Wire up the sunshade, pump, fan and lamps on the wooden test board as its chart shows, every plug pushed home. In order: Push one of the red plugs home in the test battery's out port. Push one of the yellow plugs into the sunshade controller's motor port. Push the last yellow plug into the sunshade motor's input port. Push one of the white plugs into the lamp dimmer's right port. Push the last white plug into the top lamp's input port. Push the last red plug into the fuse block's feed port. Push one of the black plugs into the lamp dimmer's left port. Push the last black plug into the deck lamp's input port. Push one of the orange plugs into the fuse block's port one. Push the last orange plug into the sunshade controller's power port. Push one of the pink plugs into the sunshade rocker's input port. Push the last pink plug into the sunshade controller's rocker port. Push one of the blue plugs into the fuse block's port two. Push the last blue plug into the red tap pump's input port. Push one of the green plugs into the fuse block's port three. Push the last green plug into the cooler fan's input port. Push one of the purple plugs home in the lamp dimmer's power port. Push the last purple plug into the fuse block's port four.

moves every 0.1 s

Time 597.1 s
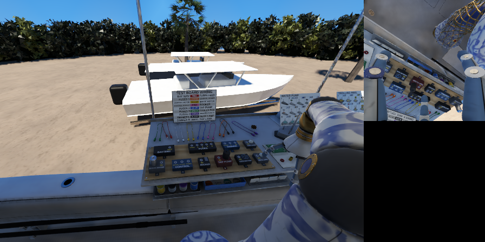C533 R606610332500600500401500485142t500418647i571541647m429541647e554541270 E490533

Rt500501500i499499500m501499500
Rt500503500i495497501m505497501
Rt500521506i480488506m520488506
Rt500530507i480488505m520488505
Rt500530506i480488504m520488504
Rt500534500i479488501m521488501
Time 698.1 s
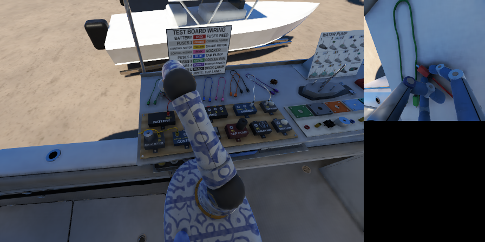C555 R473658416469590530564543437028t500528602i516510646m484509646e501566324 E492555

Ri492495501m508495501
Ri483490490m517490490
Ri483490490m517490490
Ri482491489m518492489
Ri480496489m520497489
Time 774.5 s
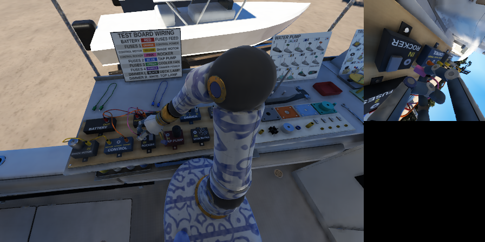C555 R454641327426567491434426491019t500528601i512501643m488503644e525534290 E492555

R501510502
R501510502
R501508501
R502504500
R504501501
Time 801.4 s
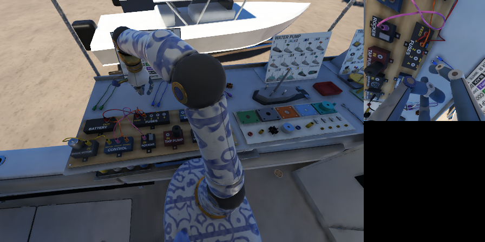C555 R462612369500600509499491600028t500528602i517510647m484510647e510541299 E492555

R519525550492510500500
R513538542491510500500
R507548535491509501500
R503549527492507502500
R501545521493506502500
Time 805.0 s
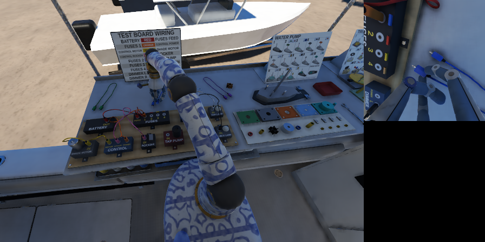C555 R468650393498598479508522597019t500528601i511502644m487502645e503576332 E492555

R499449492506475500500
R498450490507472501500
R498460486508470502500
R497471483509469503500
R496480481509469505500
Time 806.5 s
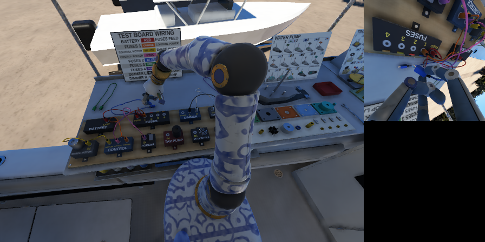C555 R461627366451587501413451502019t500528601i511503644m487502645e530539303 E492555

R499528493498488530500
R500528496497492529500
R500525497496495526500
R501514499497498517500
R501505500
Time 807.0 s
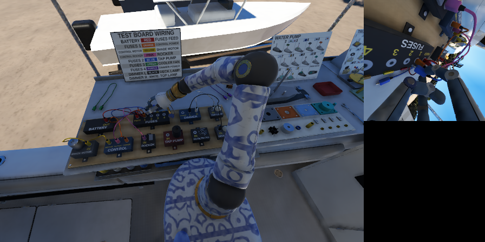C555 R459639362418557489443418493019t500528601i511503644m487502645e549552319 E492555

hold
hold
hold
hold
hold
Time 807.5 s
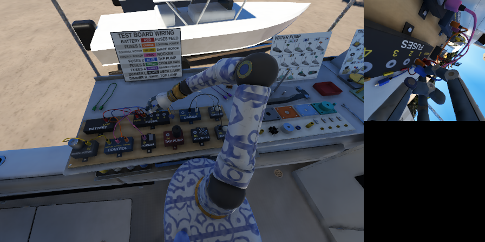C555 R459639363418556489445417493019t500528601i511503644m487502645e550553320 E492555

R500505502
R501511503
R501511502501501500500
R501508500
R502504500500500500500
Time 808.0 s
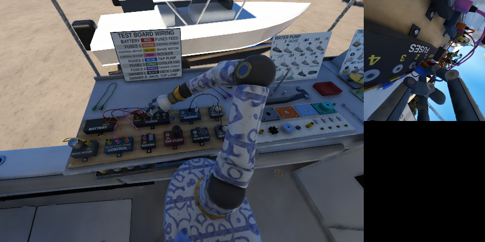C555 R460644363417556490445417493019t500528601i511504644m487503645e551555323 E492555

R504501501
R506500501
R508499500500500499500
R509499501501500495500
R509500501501500490500
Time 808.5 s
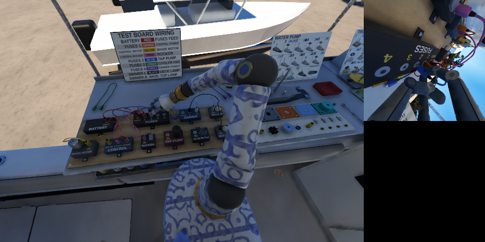C555 R463644364420560490441420493019t500528601i510506644m487504645e550554321 E492555

R504500500502500484500
R500499499503500480500
R498498498503500478500
R498498499503500479500
R499498500502500486500
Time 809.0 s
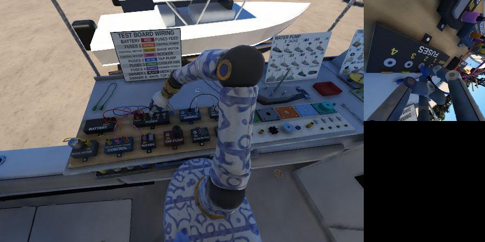C555 R464643364445583494417445490020t500528601i510506644m487504645e535545312 E492555

hold
hold
R500500500
hold
hold
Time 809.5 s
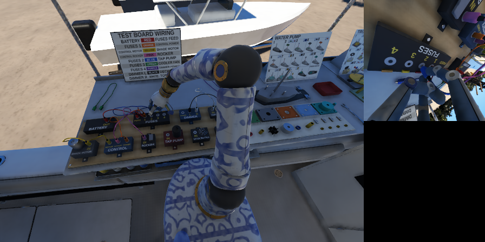C555 R464643364447585494416447490020t500528601i510506644m487504645e532544311 E492555

hold
R499502499
R498504499
R498506499
R499507499
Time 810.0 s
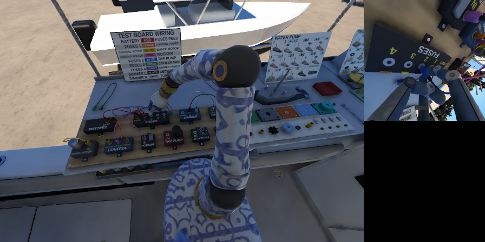C555 R463644364447585494416447490020t500528601i510507644m487504645e532544312 E492555

R500508499
R500509499
R499510500
R498509500
R499509499
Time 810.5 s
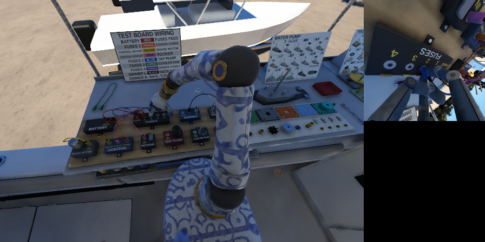C555 R463646364447584494416446489020t500528601i510507644m487505645e532545313 E492555

R498511499
hold
hold
hold
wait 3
Rt500500502i497500498m504501498
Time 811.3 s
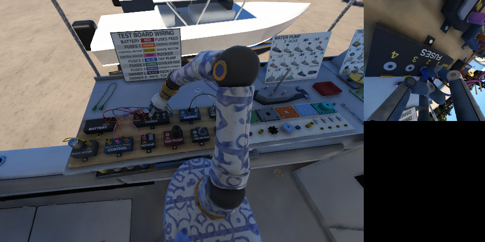C555 R463647364447584494416446489020t500528601i511508644m487505644e532545313 E492555

Rt500500499i508505499m492505499
hold
Rt500500499i508505498m492505498
Ri505502501m496503501
Rt500500501i500499503m501501503
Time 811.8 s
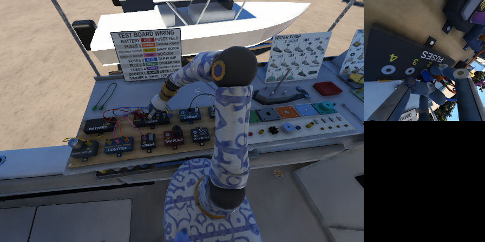C555 R463649363447585494416447490033t500528600i519513642m479510643e532546314 E492555

Rt500500501i496496503m504499503
Rt500500502i497497503
Rm503499501
Rm502500501
hold
hold
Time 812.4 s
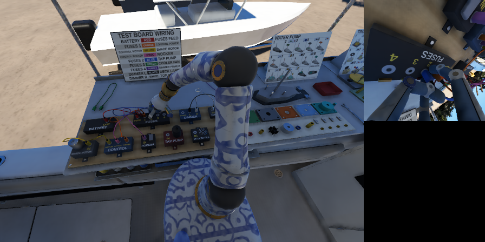C555 R463649363447585494416447490029t500528602i517510646m483510646e532546314 E492555

R503489501
R506477502500499498500
R504466504501498492500
R499459507502498486500
R493455510503497479500
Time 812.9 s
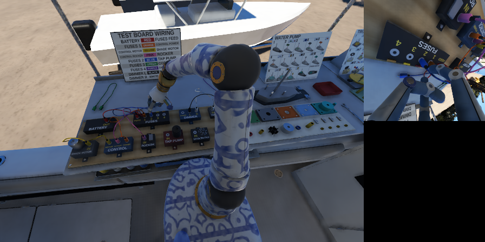C555 R465635365457590494411457487028t500528602i517510646m483510647e529541307 E492555

R492454512504496474500
R500462512504497477500
R509473510504498483500
R509486506502499490500
hold
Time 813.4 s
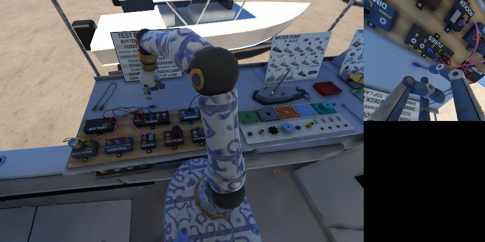C555 R467618371490599498402490481028t500528602i517510646m484510647e518542306 E492555

hold
hold
hold
B500503500
B500507500
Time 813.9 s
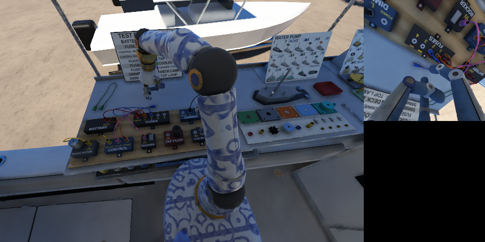C555 R467618371491600498402490482028t500528602i517510646m484510647e518543306 E492555

B500513500
B500518500
B500523500
B500527500
B500532500
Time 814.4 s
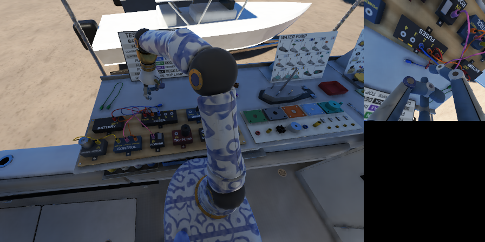C555 R467618371491600498402490481028t500528602i517510646m484510647e520543306 E492555

B500536500
B500540500
B500544500
B501547500
B501548500
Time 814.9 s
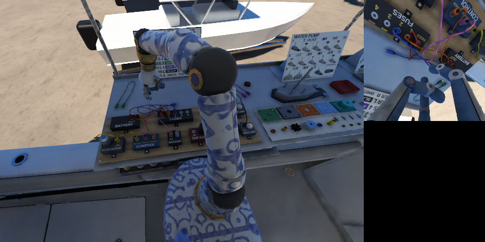C555 R467618371491600498402491481028t500528602i517510646m484510647e521543306 E492555

B500550500
B500552500
B500553500
B500553500
B500553500
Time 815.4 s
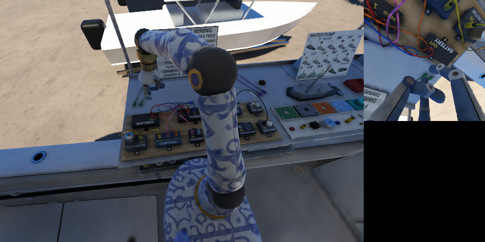C555 R467618371491600498402490482028t500528602i517510646m484510647e521543306 E492555

B500552500
B500550500
B500548500
B500546500
B500543500
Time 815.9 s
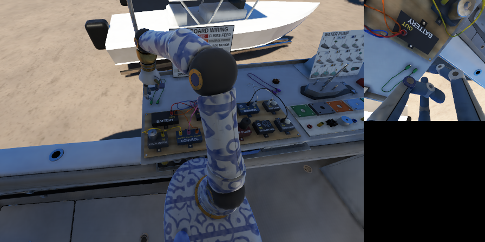C555 R467618371491600498402491481028t500528602i517510646m484510647e521543306 E492555

B500539500
B500536500
B501532500
B501527500
B500522500
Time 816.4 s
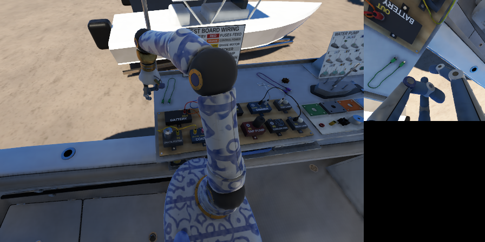C555 R467618371491600498402491481028t500528602i517510646m484510647e519543306 E492555

B500517500
B500512500
B500507500
hold
hold
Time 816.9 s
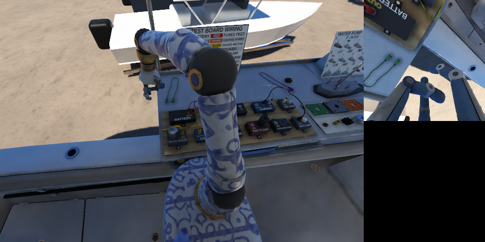C555 R467618371491600498402491481028t500528602i517510646m484510647e519543306 E492555

hold
hold
R513499504
R526499508500499500500
R538500512
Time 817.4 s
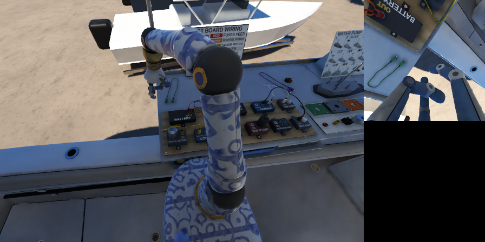C555 R474618373491600498402490481028t500528602i517510646m484510647e521542306 E492555

R546500515500499500500
R552499517500498500500
R554500518500498499500
R555500519500498499500
R555500519
